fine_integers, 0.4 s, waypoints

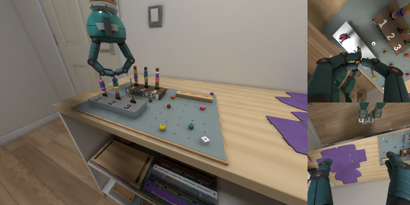R 371 -172 388, 0 0 -100, 0 100 0, 126, tips 0 -75 146, 12 74 147, -12 74 147. L 369 322 114, -3 2 -100, 83 -55 -4, 4, tips 0 13 129, 12 -8 130, -12 -8 131. Base. Head 34 29. Camera 178 51 192, 73 49 -48, 56 -83 0
37060,-17163,38754,-22,-31381,-3,12610,0,-7491,14558,1151,7366,14673,-1151,7366,14673,36856,32238,11370,-27407,-14747,321,379,0,1256,12897,1151,-829,13012,-1152,-839,13060,0,0,0,5928,5037

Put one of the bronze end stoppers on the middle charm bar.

37072,-17133,38757,-13,-31411,-10,12610,0,-7487,14560,1152,7360,14675,-1151,7360,14675,36890,32266,10844,-27402,-14745,387,348,0,1169,12870,1152,-811,13049,-1152,-794,13066,1,0,0,5927,5030
